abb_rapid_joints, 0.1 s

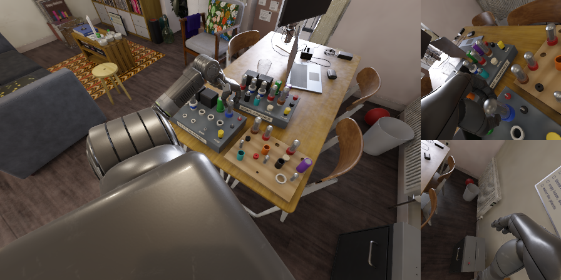R joints 114 38 -75 76 -102 94 -143, 554 -228 1335, 0 0 -100, 100 0 0, 96, tips 15 -12 123, 21 106 124, 4 106 125, -13 107 122, -28 104 102. L joints -2 46 24 103 54 -77 -9, 403 493 939, 0 -1 -100, -100 5 0, 23, tips 15 -29 124, 24 -67 125, 6 -66 125, -10 -43 56, -22 -42 51. Torso joints 369. Base. Head 58 54. Camera 32 63 1451, 31 49 -82, 85 -53 0
T_ROB_R: MoveAbsJ [114.0,37.9,-75.0,76.5,-101.7,94.1,-143.2], vmax, fine, tool0;
T_ROB_R: g_MoveTo 96.0;
T_ROB_R: Set_thumb [14.9,-12.0,123.1];
T_ROB_R: Set_index [21.1,105.6,124.2];
T_ROB_R: Set_middle [3.9,106.3,125.3];
T_ROB_R: Set_ring [-12.5,106.7,121.6];
T_ROB_R: Set_little [-28.1,104.4,102.2];
T_ROB_L: MoveAbsJ [-2.4,45.9,23.7,102.8,53.8,-76.6,-9.3], vmax, fine, tool0;
T_ROB_L: g_MoveTo 22.8;
T_ROB_L: Set_thumb [15.1,-29.1,123.9];
T_ROB_L: Set_index [23.8,-67.5,125.2];
T_ROB_L: Set_middle [5.8,-66.3,124.9];
T_ROB_L: Set_ring [-9.8,-42.7,55.6];
T_ROB_L: Set_little [-22.0,-41.9,50.9];
Set_torso [369.2];
Set_base [0.0,0.0,0.0];
Set_head [57.8,54.4];

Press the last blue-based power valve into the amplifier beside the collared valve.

T_ROB_L: MoveAbsJ [-7.8,47.4,31.7,98.0,58.7,-75.7,-16.8], vmax, fine, tool0;
T_ROB_L: g_MoveTo 7.7;
T_ROB_L: Set_thumb [17.5,-53.1,115.3];
T_ROB_L: Set_index [22.0,-54.0,121.2];
T_ROB_L: Set_middle [5.6,-54.8,120.4];
T_ROB_L: Set_ring [-10.2,-42.1,55.9];
T_ROB_L: Set_little [-21.6,-41.8,51.1];
